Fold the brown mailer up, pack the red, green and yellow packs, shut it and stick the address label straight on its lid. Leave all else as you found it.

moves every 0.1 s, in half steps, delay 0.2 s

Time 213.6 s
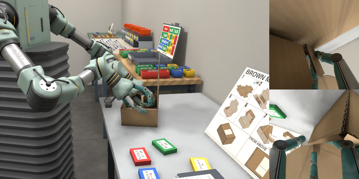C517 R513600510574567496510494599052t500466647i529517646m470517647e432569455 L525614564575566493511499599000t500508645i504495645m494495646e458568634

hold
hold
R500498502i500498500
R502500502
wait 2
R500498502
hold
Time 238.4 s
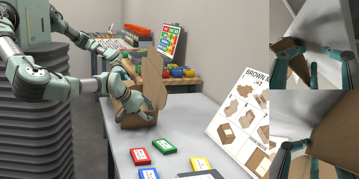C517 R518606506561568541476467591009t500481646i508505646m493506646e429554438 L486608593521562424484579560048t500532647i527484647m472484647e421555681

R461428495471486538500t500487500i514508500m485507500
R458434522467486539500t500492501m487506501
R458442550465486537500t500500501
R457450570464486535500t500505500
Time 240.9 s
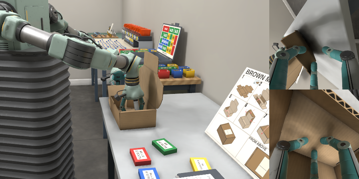C517 R504617528507600505473497596036t500474646i522513645m478513647e457540472 L486608594521562424484579559047t500532647i528484647m473484646e421555681

L499474474494500499500
L500470468
Rt500498502i503501504 L502462457496502499500
Ri504502504 L509456444
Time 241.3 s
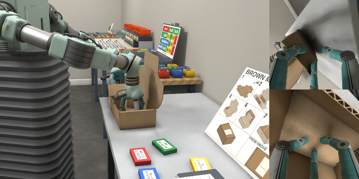C517 R504617528507600505473497596036t500474646i522513646m478513647e457540472 L486605591521559422484580557047t500532647i528484647m473484646e421556681

L513454434
L517458427i500499500
L520464423498500500500m499500501
Ri505503503 L519472419e544536450
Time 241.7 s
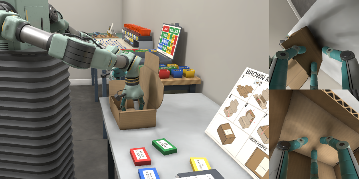C517 R504617528507600505473497596036t500474647i522512646m478513647e457540472 L488599582521558421485581557048t500532647i528484647m473484646e427557677

L521482416e545540444
L521490416i500499500
Rt500498501i505503503 L519496429502498500500i500499500
L514500442506500501500
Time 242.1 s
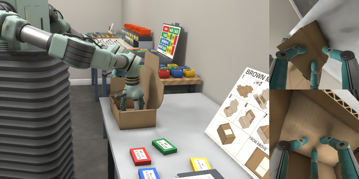C517 R504617528507600505473497596036t500474647i522512646m478513647e457540473 L491595569520558421485582556048t500532647i528484646m472484647e434563669

Ri506504503 L510502454510500503500
L509504460517500504500m500499500
L507508465521500505500
L508512467525500507500
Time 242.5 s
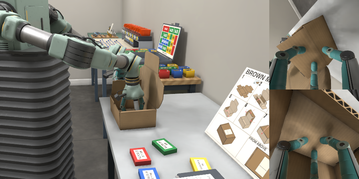C517 R504617528507600505473497596036t500474647i522512646m478513647e457540473 L493596561520561423484579559048t500532647i528483646m472485647e440565663

L510516470531500508500
Ri507505504 L515518476537500507500
L516518482541500505500i500500501
L516516486545500502500m498497501
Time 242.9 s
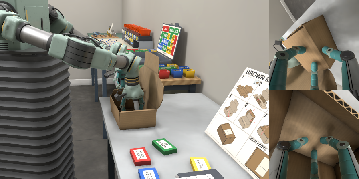C517 R504617528507600505473497596036t500474647i522513646m478513647e457540473 L495598558518572433482569570047t500532647i528483646m474485646e448563656

L515516490546498498500
Rt500497501 L515514490546496496500i499501500m499500500
Rt500497500i508505504 L513514492546496494500i498502500m500501500
L513514492545496492500i498503499
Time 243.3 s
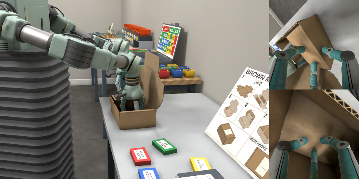C517 R504617528507600505473497596036t500474647i522513646m478513647e457540473 L497601556518586452481551584050t500532647i529482647m472483647e458559647

L513514492545496488500
L513514494543494488500i498504499
Rt500498501i509506504 L510512497531496490500
hold
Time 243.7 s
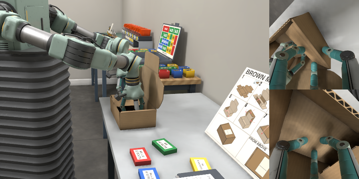C517 R504617528507600506473496596036t500473646i522512646m478513647e457540473 L499603555523594474481531593049t500532647i528482647m472484647e465554637

Ri509507504 Li499505500
hold
Li499505500
Rt500497502i510507505
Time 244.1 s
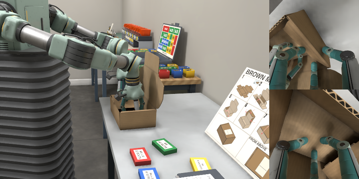C517 R504617528507600506473496596036t500474646i522513646m478513647e457540472 L500604555526595481480524595048t500532647i527483647m472484647e467553634

L500504502504500499500t500495500i496505500m504502500
L504512501518496496500i496504500m505503500
L508524503531494492500t500499500
L512530502543490488500i495505500m505503500
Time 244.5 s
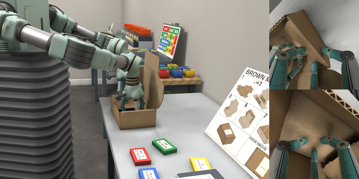C517 R504617528507600505473497596036t500474647i522513646m478513647e457540472 L500604556527595485479520596043t500529647i526483647m475486647e467553633

Ri511507504 L512532502549488485500m505503500
L511528505546488480500i496505500m505503500
L509522507540488470500i495505499m505503500
L507512509528492464500i495505499m505503500
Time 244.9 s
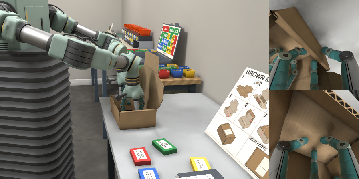C517 R504617528507600505473497596036t500474646i522513646m478513647e457540472 L502609557534593510474499597036t500530647i521485647m481489647e471551621

Rt500496502i511507505 L504504512517498459500i495505499m505503500
Rt500495502 L500498514505504461500m501501500
Ri512507505 L496494517495508464500i496507499
L494492515488512473500i495508499
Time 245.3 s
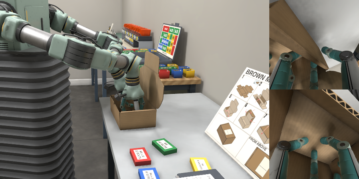C517 R504617528507600506473496596036t500475647i522514646m478513647e457539472 L503610558550584519472495596033t500530647i519484648m485490647e472552616

L496492513485514480500
Rt500494501 L496490513484516486500i494510498
L495492511484516488500i493510498
Ri513507505 Li493510498
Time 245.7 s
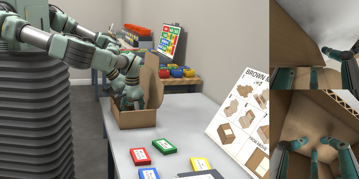C517 R504617528507600506473496596036t500474647i522513646m478513647e457539472 L503608559562578510478505597033t500530647i518484649m484490647e470554622

L497496506494508497500i492511498
Li492511497
L499496506498502500500i491512497
Li490512497
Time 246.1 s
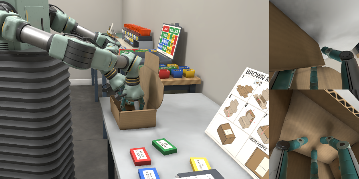C517 R504617528507600506473496596037t500473646i523513646m478513647e457540472 L503608559565576503484510598032t500530647i516484650m483490647e469555627

Li491512497
Li490513496
Ri513508505 Lt500494498i487515492m508505496
Rt500496502 Lt500483493i475522481m521513487
Lt500474488i465528468m531518476
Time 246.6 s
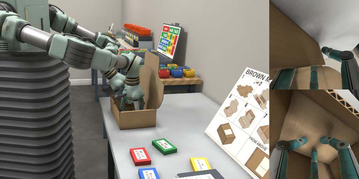C517 R504617528507600506473496596037t500473646i523513646m478513647e457540472 L502608559565576502484511598030t500530647i512485651m483490647e469554627

Rt500496502i513509505 Lt500477488i468526467m530519475
Ri513507504 Lt500480490i473523472
Rt500496501
Ri513506504
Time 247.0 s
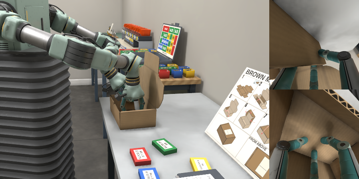C517 R504617528507600506473496596038t500473647i523515646m478513647e457539472 L503607559565576502484511598010t500519643i501492645m491493644e469554627

Rt500496501 L499498506
L499496506
L499492506
Ri513505505 L499490506i473523472
L499488506
L499486506
Ri513504505 Lt500480489
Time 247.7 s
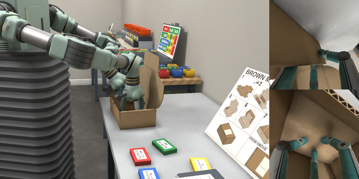C517 R504617528507600506473496596038t500473647i523515647m478513647e457539472 L502607559565576502484511598009t500520643i501492645m491494643e469554627

Rt500498501i513503504
Ri513502504 Lm527516477
hold
Rt500499501i513501504
Ri513500504
